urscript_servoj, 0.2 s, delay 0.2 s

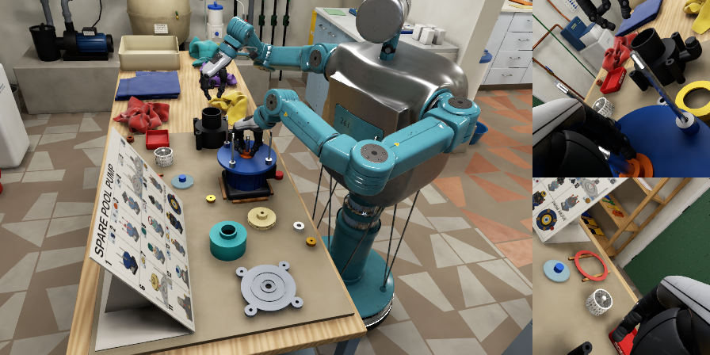R joints 19 71 19 130 70 -93 32, 427 -389 214, -1 0 -100, 100 0 -1, 10, tips 15 29 124, 16 65 125, 6 43 74. L joints 92 7 -80 96 68 -64 25, 451 -131 150, -2 -2 -100, -42 91 -1, 16, tips 16 -30 124, 24 -63 125, 6 -60 125. Torso joints 244. Base. Camera 954 649 735, -48 -65 -59, -83 55 7
servoj([0.3293, 1.2380, 0.3262, 2.2760, 1.2232, -1.6211, 0.5654]) # right
rq_move(229) # right
set_thumb([0.015, 0.029, 0.124]) # right
set_index([0.016, 0.065, 0.125]) # right
set_middle([0.006, 0.043, 0.074]) # right
servoj([1.6040, 0.1206, -1.4033, 1.6761, 1.1930, -1.1195, 0.4433]) # left
rq_move(212) # left
set_thumb([0.016, -0.030, 0.124]) # left
set_index([0.024, -0.063, 0.125]) # left
set_middle([0.006, -0.060, 0.125]) # left
set_torso([0.244])
set_base([0.000, 0.000, 0.0000])

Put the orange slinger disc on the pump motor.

set_middle([0.006, -0.061, 0.125]) # left
